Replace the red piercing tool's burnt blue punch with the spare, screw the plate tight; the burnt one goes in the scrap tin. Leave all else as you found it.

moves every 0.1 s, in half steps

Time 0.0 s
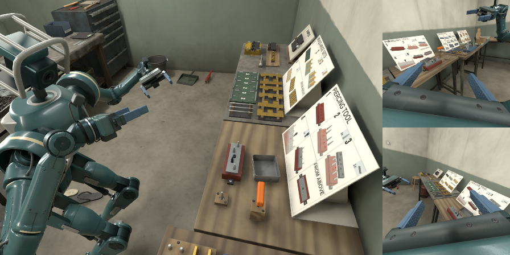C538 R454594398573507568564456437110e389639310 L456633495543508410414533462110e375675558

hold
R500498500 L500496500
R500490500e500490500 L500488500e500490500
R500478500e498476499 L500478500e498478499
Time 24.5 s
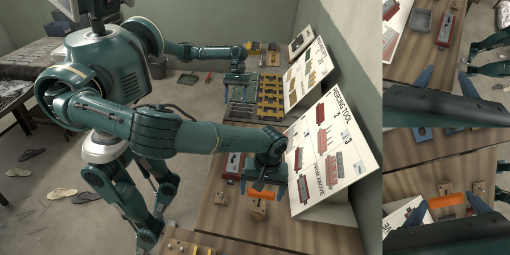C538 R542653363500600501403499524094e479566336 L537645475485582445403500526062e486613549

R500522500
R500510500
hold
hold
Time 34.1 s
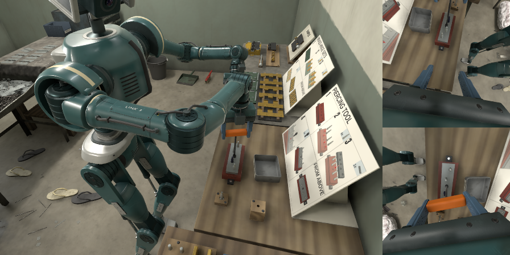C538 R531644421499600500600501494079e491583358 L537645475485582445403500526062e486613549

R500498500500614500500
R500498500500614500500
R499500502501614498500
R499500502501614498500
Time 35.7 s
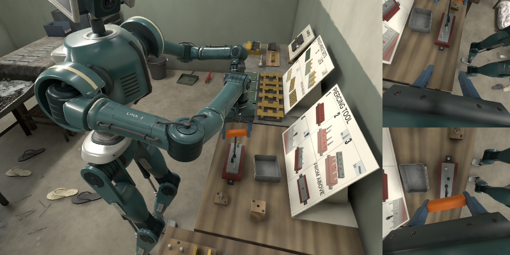C538 R531645421501600499400501496079e490591359 L537645475485582445403500526062e486613549

R500510500
R500510500500500500500
hold
hold
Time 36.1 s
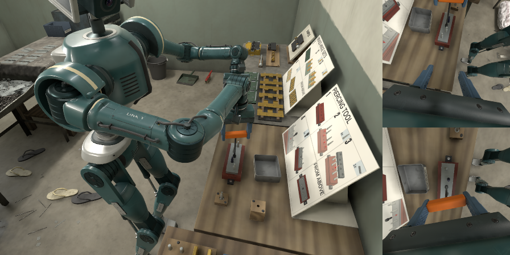C538 R531646421501600498400501496079e490591359 L537645475485582445403500526062e486613549

R500502500502474501500
R500500500502442501500
R497500500502414501500
R497500500500394500500
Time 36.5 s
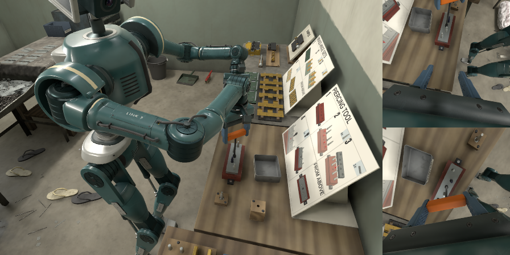C538 R531646421501600499409501458079e490590358 L537645475485582445403500526062e486613549

R499500502500386500500
R500500500500386503500
R500500500500386503500
R500500500502384501500
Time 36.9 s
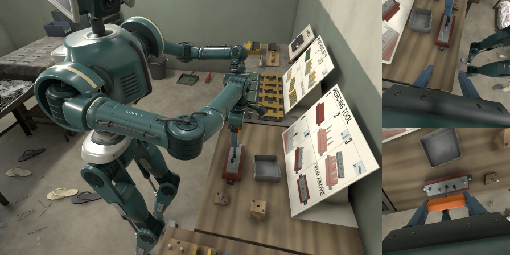C538 R531646421500600500484500401079e490588358 L537645475485582445403500526062e486613549

R498500499502384501500
R500500500502384501500
R500500500500384500500
R500500500499384502500
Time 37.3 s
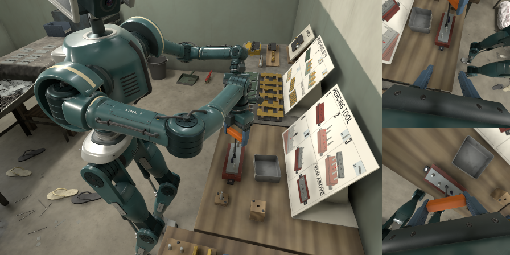C538 R531646421500600501558501419079e490586357 L537645475485582445403500526062e486613549

R500500500500384503500
R500500500500384503500
R500500500502386501500
R500500500502384501500
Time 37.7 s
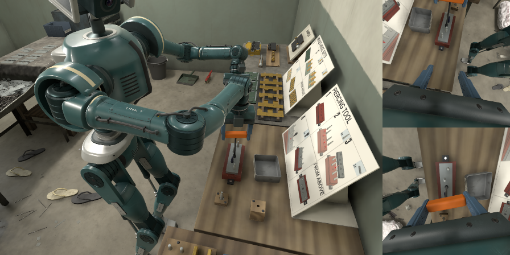C538 R531646421499600500600501493079e490585358 L537645475485582445403500526062e486613549

R500500500500384503500
R500500500499384502500
R500500500499386502500
R500500500500384503500
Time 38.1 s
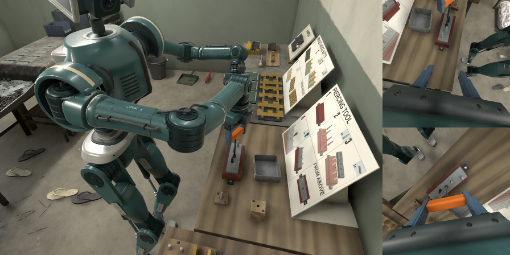C538 R532646421499600499560502580079e491583359 L537645475485582445403500526062e486613549

R500500500500384503500
R500500500499384502500
R499500502499384502500
R500500500499388502500
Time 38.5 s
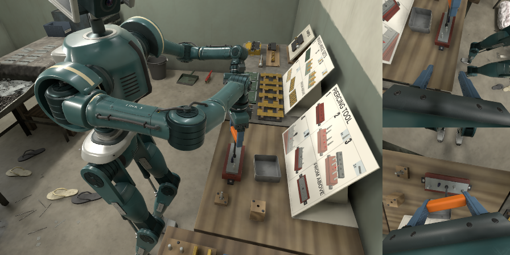C538 R532646421500600498477502597079e491582359 L537645475485582445403500526062e486613549

R500500500500406503500
R500500500502432501500
R500492500500468500500
R500484500500502500500
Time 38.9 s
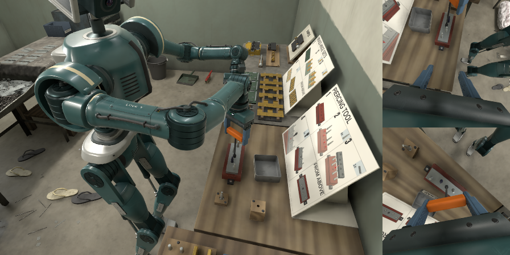C538 R532646421500600499440501580079e491582359 L537645475485582445403500526062e486613549

R500484500500532500500
R500494500500558500500
R500500500500584500500
R500502500500604500500
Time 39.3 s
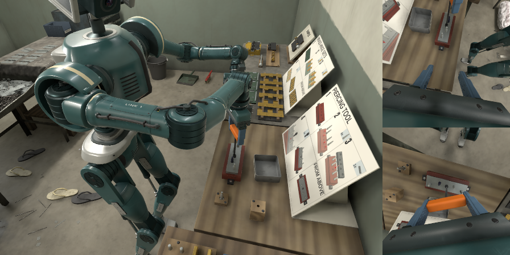C538 R532644421499600498488501599079e491581359 L537645475485582445403500526062e486613549

R500500500500612497500
R500498500500614497500
R500500497500614500500
R500500497500614500500
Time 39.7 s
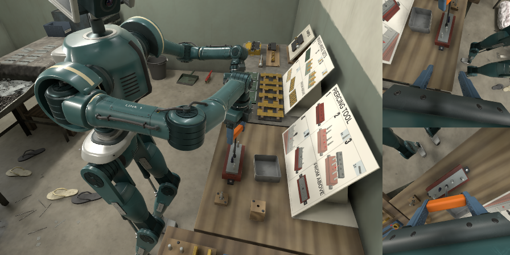C538 R532644421498600499568502573079e491582359 L537645475485582445403500526062e486613549

R498500499501614498500
R499500502501614498500
R499500502500614500500
R500500500500614500500
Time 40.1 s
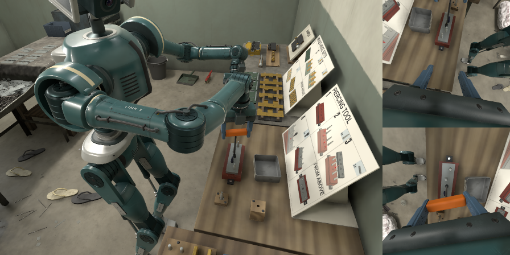C538 R531644421498600500600502495079e491583358 L537645475485582445403500526062e486613549

R500500500500614497500
R499500502500614497500
R499500502500614500500
R499500502500614500500
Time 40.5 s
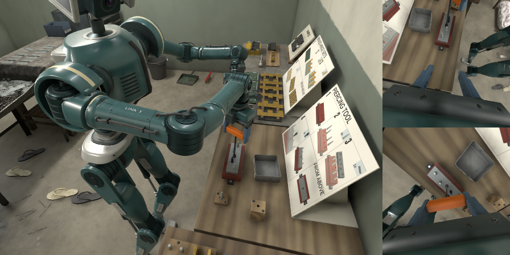C538 R531644421499600501560501420079e490584357 L537645475485582445403500526062e486613549

R500498500500614500500
R500498500501616498500
R500500500500616497500
R499500502498614499500
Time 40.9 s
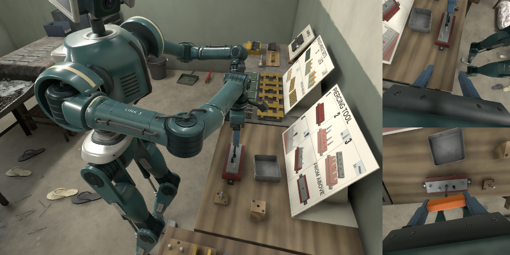C538 R531644421501600501477501403079e490585357 L537645475485582445403500526062e486613549

R500500503500614500500
R502500501500616500500
R500500500500614500500
R500500500501610498500
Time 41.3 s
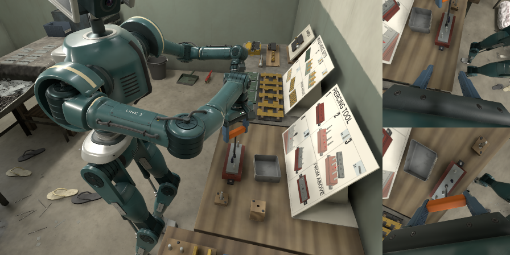C538 R531644421501600500411501455079e490587358 L537645475485582445403500526062e486613549

R500500500500592500500
R500500500500570500500
R502504501500538500500
R502510501500512500500
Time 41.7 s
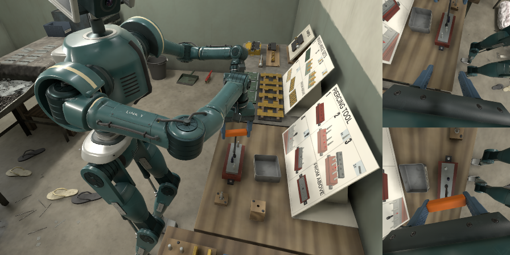C538 R531645421501600499400501496079e490589358 L537645475485582445403500526062e486613549

R500512500
R500510500
R499506502
hold
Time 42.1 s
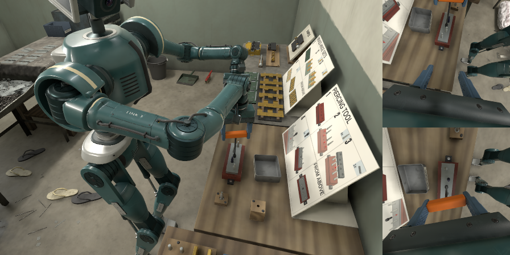C538 R531646421501600499400501496079e490589359 L537645475485582445403500526062e486613549

hold
hold
R500502500502474501500
R500502500502442501500
R499502502502414501500
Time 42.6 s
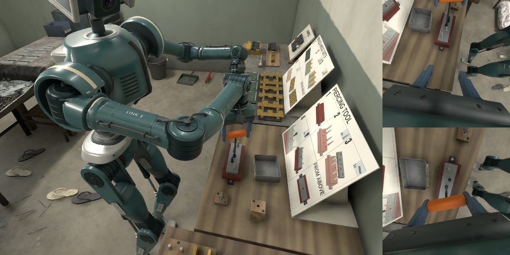C538 R531646421501600499402501482079e490589358 L537645475485582445403500526062e486613549

R499500502500394500500
R497500500500386500500
R498502499502386501500
R500502500502386501500
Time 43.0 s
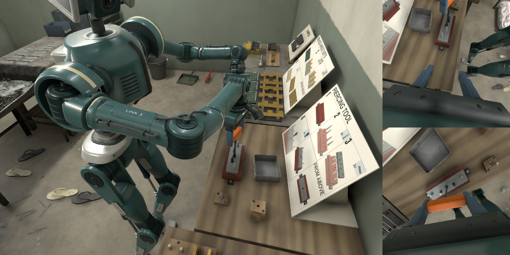C538 R531646421501600500444501417079e490587357 L537645475485582445403500526062e486613549

R500500500500384503500
R500500500500384503500
R500500500502384501500
R500500500502384501500
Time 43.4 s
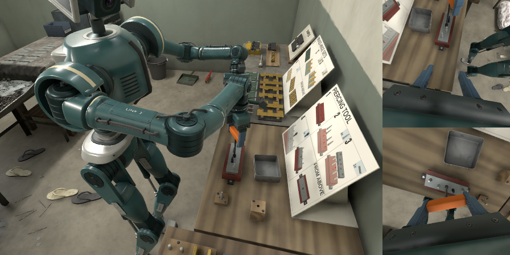C538 R531646421500600501538501408079e490585357 L537645475485582445403500526062e486613549

R500500500500384500500
R500500500500384500500
R500500500502386501500
R500500500500384503500
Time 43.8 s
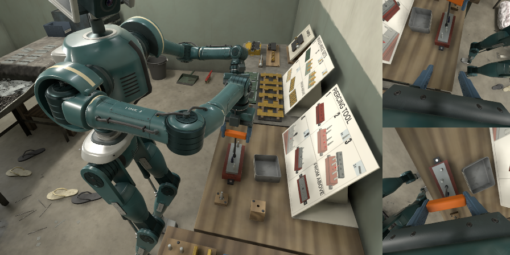C538 R531646421499600501596501471079e490584358 L537645475485582445403500526062e486613549

R500500500499384502500
R500500500499384502500
R500500500500384503500
R502500501500384503500
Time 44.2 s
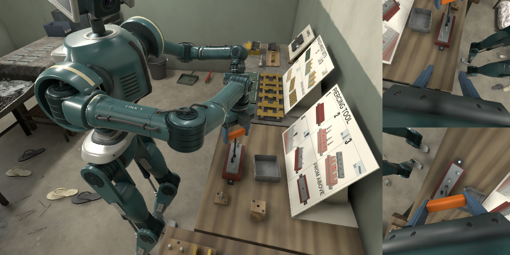C538 R531646421499600499583501556079e491583358 L537645475485582445403500526062e486613549

R502500501500386503500
R500500500500384500500
R500500500500384500500
R500500500500384503500
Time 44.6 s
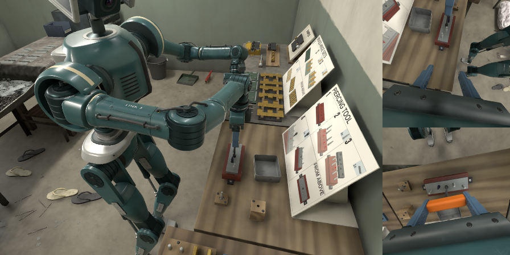C538 R532646421499600499520501598079e491582359 L537645475485582445403500526062e486613549

R502500501500388503500
R499500502500408500500
R499500502500432500500
R500492500
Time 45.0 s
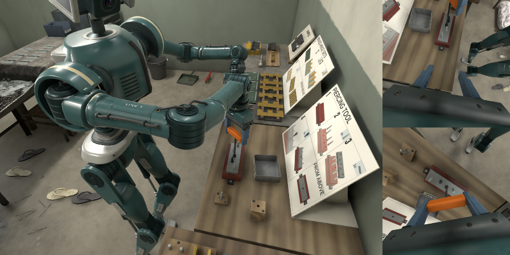C538 R532646421500600498443502582079e491581359 L537645475485582445403500526062e486613549

R500484500500502500500
R500484500500532500500
R500494500500558500500
R501500498500584500500
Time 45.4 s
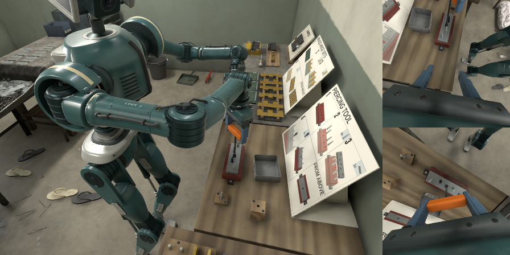C538 R532643421499600498461501592079e491580359 L537645475485582445403500526062e486613549

R501502498500604500500
R500500500501612498500
R498500499500614497500
R498500499498614499500
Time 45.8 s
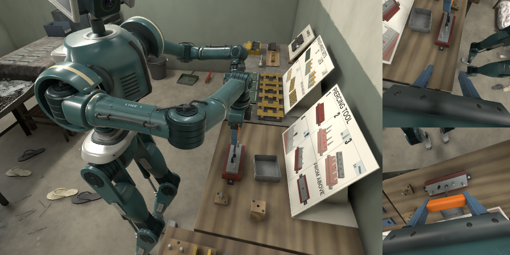C538 R532644421499600499542502591079e491581359 L537645475485582445403500526062e486613549

R500500500500614500500
R500500500501614498500
R498500499501614498500
R497498500501614498500
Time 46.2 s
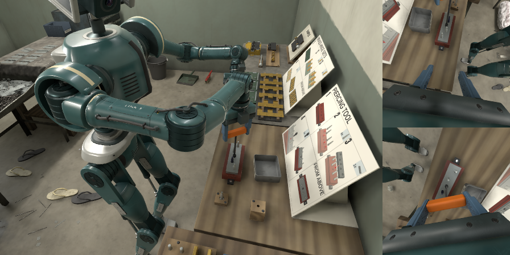C538 R531644421498600500596501527079e491582358 L537645475485582445403500526062e486613549

R499498502500614500500
R500500500500614500500
R500500500498614499500
R499500502498614499500
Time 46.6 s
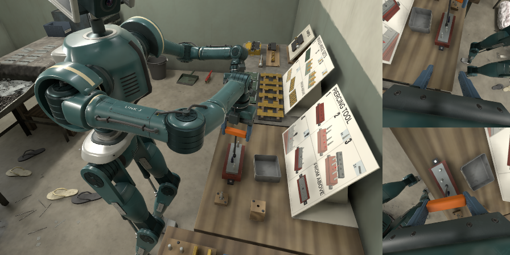C538 R531644421499600501582501443079e490583357 L537645475485582445403500526062e486613549

R499500502501614498500
R499500502501614498500
R500500500500614500500
R500500500500616500500
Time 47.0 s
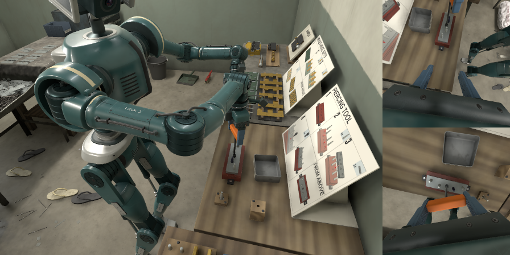C538 R531644421500600501521501402079e490584357 L537645475485582445403500526062e486613549

R502500501498614499500e500500503
R502500501498614499500
R502500501501616498500
R499500502501614498500
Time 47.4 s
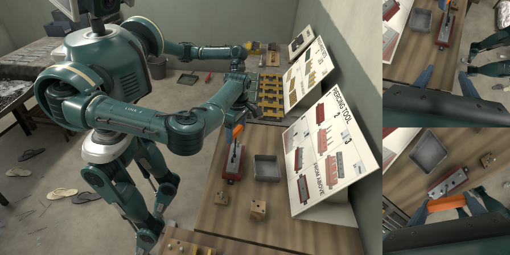C538 R531644421501600500430501429079e490585358 L537645475485582445403500526062e486613549

R500498500500610500500
R500500500500592500500
R500500500500570500500
R500504500500538500500
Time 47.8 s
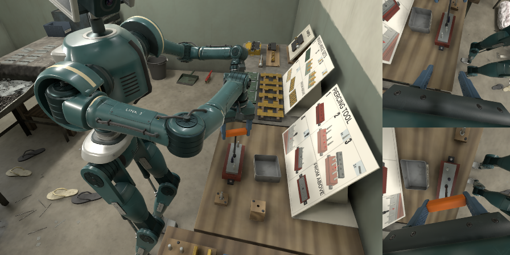C538 R531644421501600499400501491079e490586358 L537645475485582445403500526062e486613549

R502510501500512500500
R500512500
R500510500
hold
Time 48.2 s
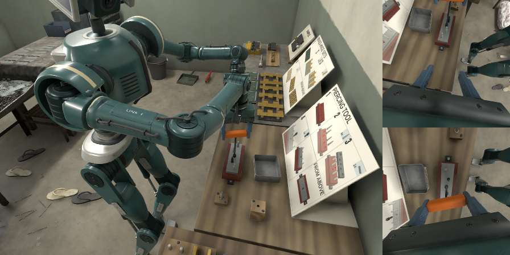C538 R531646421501600499400501496079e490588358 L537645475485582445403500526062e486613549

R500502500
hold
hold
R499502502500474500500
R499502502500444500500
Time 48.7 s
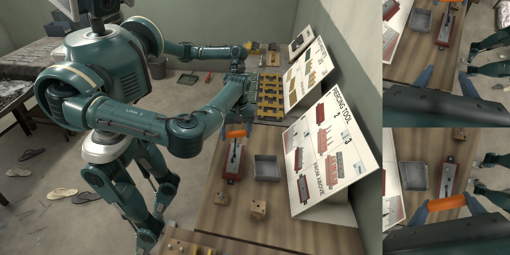C538 R531646421501600499402501482079e490587358 L537645475485582445403500526062e486613549

R500502500502414501500
R498502499502394501500
R498502499502386501500
R499502502500384500500
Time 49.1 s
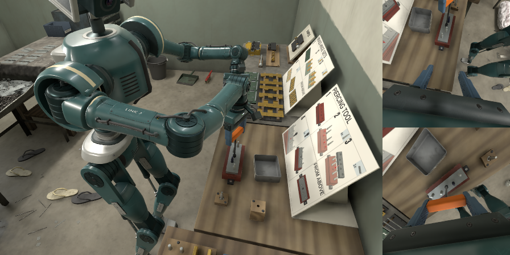C538 R531646421501600500444501417079e490586357 L537645475485582445403500526062e486613549

R500502500499384502500
R500502500500384503500
R498502499502386501500
R498502499502384501500
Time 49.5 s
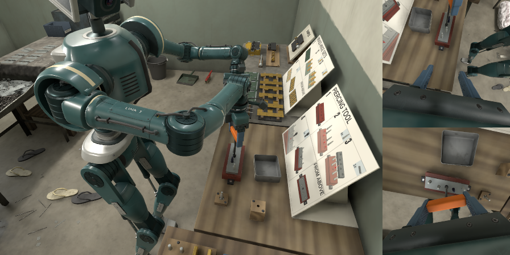C538 R531646421500600501528501404079e490584357 L537645475485582445403500526062e486613549

R500502500500384503500
R500500500499386502500
R500500500500384500500
R500500500502384501500
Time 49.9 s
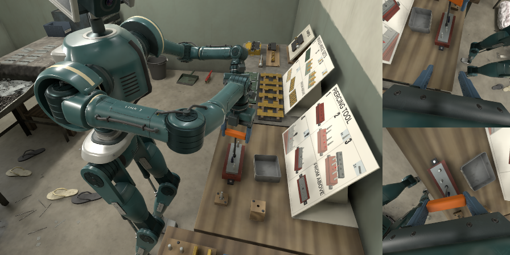C538 R531646421499600501592501461079e491583358 L537645475485582445403500526062e486613549

R500500500500384503500
R500500500499384502500
R500500500500384503500
R500500500500384503500
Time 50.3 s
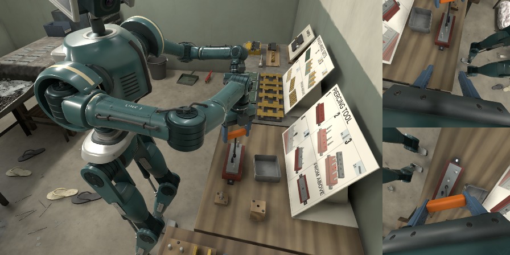C538 R531646421499600500593501536079e491582358 L537645475485582445403500526062e486613549

R500502500500384503500
R500502500499384502500
R500502500499386502500
R500502500500384503500
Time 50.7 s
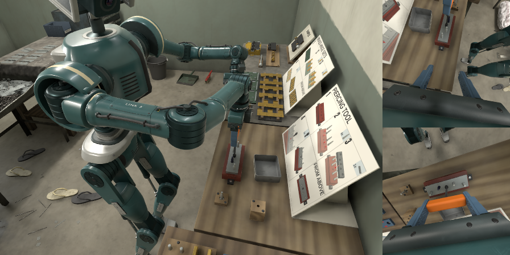C538 R532646421499600498521502598079e491581359 L537645475485582445403500526062e486613549

R500502500500384503500
R500502500500388500500
R499502502500408500500
R500500500499432502500
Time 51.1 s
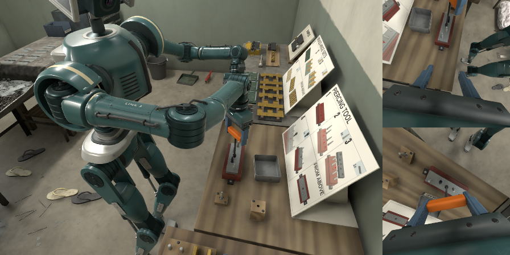C538 R532646421500600498447502585079e491581359 L537645475485582445403500526062e486613549

R500492500
R500484500500502500500
R500484500500532500500
R500494500500558500500
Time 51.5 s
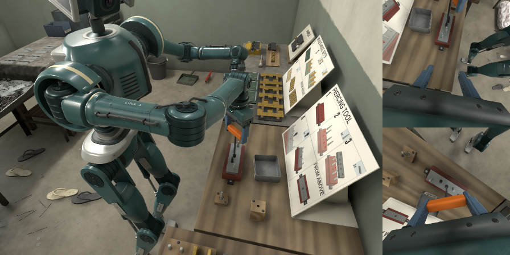C538 R531643421500600498450502586079e491579359 L537645475485582445403500526062e486613549

R501500498500584500500
R501500498501604498500
R501500498501612498500
R498500499500614500500
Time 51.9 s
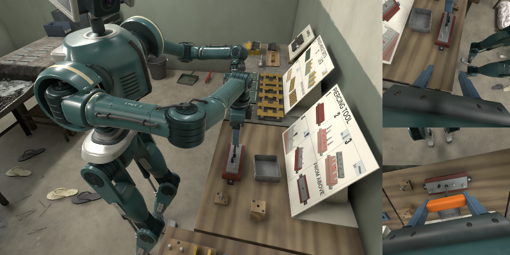C538 R532643421499600499531501595079e491580359 L537645475485582445403500526062e486613549

R498500499500614500500
R500500500500614497500
R500500500500614497500
R499498502501614498500
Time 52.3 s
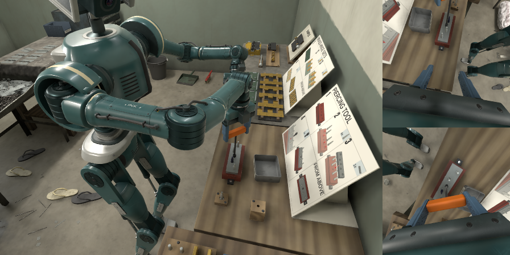C538 R531643421499600500593501537079e491581358 L537645475485582445403500526062e486613549

R499498502500614500500
R498500499500614500500e500496497
R498500499501614498500
R500500500501614498500
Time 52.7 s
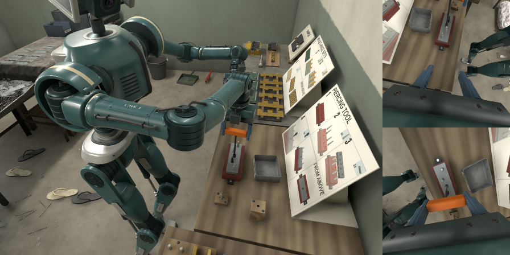C538 R531643421499600501593501463079e491581357 L537645475485582445403500526062e486613549

R499500502500614500500
R499500502498614499500
R499500502498614499500
R499500502500616500500
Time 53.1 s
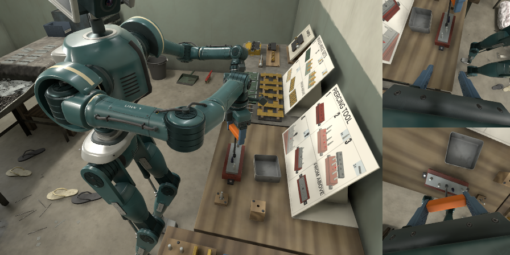C538 R531643421500600501521501402079e491582357 L537645475485582445403500526062e486613549

R502500501501614498500
R502500501500614497500
R500500500500614500500
R500500500500614500500
